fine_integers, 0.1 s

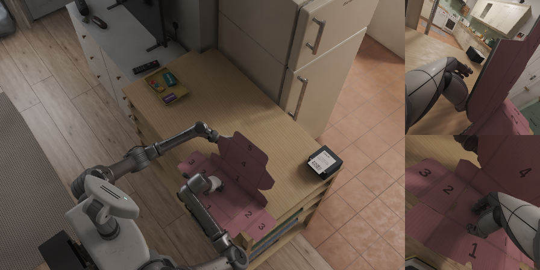R 519 57 848, -19 -2 -98, 98 8 -19, 42, tips 17 42 132, 25 101 136, 7 99 136, -11 102 131. L 733 93 886, -23 -91 -33, -97 25 0, 97, tips 10 1 134, 25 -112 135, 6 -113 135, -11 -113 131. Base. Camera 29 -564 2549, 33 44 -84, 78 -63 -2
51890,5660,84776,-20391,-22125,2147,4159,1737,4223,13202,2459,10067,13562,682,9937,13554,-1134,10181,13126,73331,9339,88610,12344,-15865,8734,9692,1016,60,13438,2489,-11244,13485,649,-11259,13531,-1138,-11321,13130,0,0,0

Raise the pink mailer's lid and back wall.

51483,5670,83421,-20060,-21876,2640,993,2537,7923,10802,2485,10224,13551,897,10110,13768,-1138,10167,13126,73345,9409,88510,12373,-15822,8700,10211,922,633,13273,2490,-11246,13485,649,-11255,13531,-1138,-11320,13130,19,14,3
